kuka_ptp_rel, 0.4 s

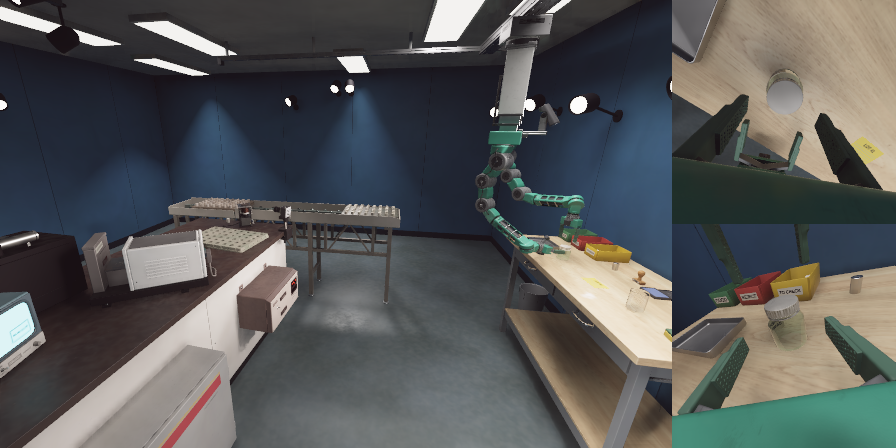R joints 24 -31 25 67 114 -78 85, 396 -167 78, 70 70 -17, 71 -71 0, 104. L joints -37 28 3 67 139 121 -138, 457 -105 148, 0 0 -100, 73 -69 0, 90. Torso joints 556. Base. Camera 109 -2556 836, -49 82 -29, 86 51 0

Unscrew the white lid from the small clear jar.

R: PTP_REL {A1 -1.58, A2 1.16, A3 -0.54, A4 -1.10, A5 0.42, A6 1.69, A7 -1.20}
L: PTP_REL {A1 -0.01, A2 0.28, A3 -0.42, A4 -0.60, A5 0.61, A6 -1.17, A7 0.47}
